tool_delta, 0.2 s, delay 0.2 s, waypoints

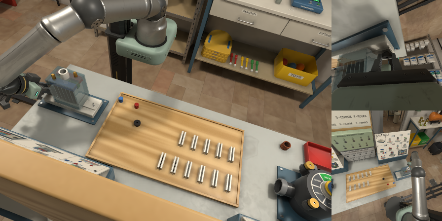R -375 702 570, 40 73 56, -81 0 59, 27. Base. Camera 757, 10 81 58, 99 -13 0

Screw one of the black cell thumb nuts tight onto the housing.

R500499501555500558473 B499500500
